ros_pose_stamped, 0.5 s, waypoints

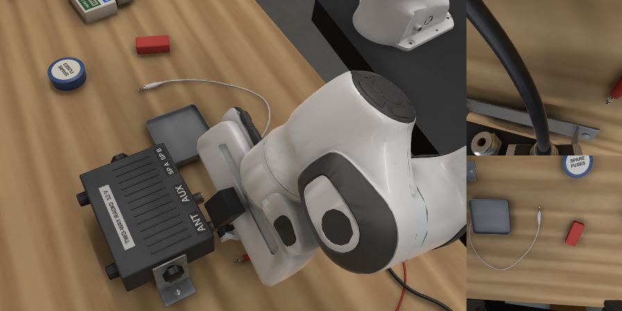R 607 -322 287, 10 9 -99, 9 -99 -9, 80. L 603 28 59, 48 -18 -86, -8 97 -25, 17. Camera 714 294 619, -24 -52 -82, -92 38 3
right_pose: {position: {x: 0.6075, y: -0.3216, z: 0.2874}, orientation: {x: -0.997, y: -0.044, z: -0.050, w: 0.045}}
right_gripper: {position: 0.0800}
left_pose: {position: {x: 0.6031, y: 0.0278, z: 0.0589}, orientation: {x: -0.071, y: 0.962, z: -0.111, w: 0.239}}
left_gripper: {position: 0.0171}

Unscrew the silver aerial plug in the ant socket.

right_pose: {position: {x: 0.6083, y: -0.3215, z: 0.2872}, orientation: {x: -0.997, y: -0.044, z: -0.049, w: 0.045}}
left_pose: {position: {x: 0.6024, y: 0.0290, z: 0.0580}, orientation: {x: -0.106, y: 0.928, z: -0.269, w: 0.236}}
left_gripper: {position: 0.0000}
